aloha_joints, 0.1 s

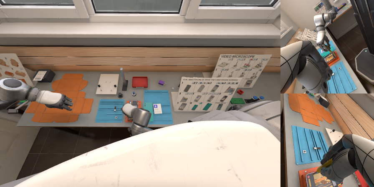R joints -10 14 -55 120 -20 -65 25, 368 -11 129, 10 0 -100, 86 50 9, 4, tips 17 38 133, 26 59 135, 8 58 135, -11 38 70. L joints 53 78 -88 96 -38 57 67, 452 300 273, -6 -16 -98, 31 94 -17, 0, tips 23 -48 87, 19 -52 135, 6 -47 80, -11 -44 71. Torso joints 909. Base. Head -18 60. Camera 118 -19 828, 47 -16 -87, -31 -95 0
[0.927, 1.369, -1.533, 1.670, -0.656, 0.999, 1.169, 0.00, 0.023, -0.048, 0.087, 0.019, -0.052, 0.135, 0.006, -0.047, 0.080, -0.011, -0.044, 0.071, -0.173, 0.241, -0.968, 2.093, -0.343, -1.143, 0.436, 0.04, 0.017, 0.038, 0.133, 0.026, 0.059, 0.135, 0.008, 0.058, 0.135, -0.011, 0.038, 0.070, 0.909, 0.000, 0.000, 0.000, -0.315, 1.046]

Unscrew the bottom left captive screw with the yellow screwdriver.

[0.928, 1.367, -1.533, 1.669, -0.657, 0.999, 1.171, 0.00, 0.023, -0.048, 0.087, 0.018, -0.052, 0.135, 0.006, -0.047, 0.080, -0.011, -0.044, 0.071, -0.199, 0.183, -0.976, 2.042, -0.493, -1.192, 0.591, 0.00, 0.020, 0.055, 0.128, 0.024, 0.050, 0.132, 0.006, 0.048, 0.130, -0.011, 0.038, 0.070, 0.909, 0.000, 0.000, 0.000, -0.313, 1.046]
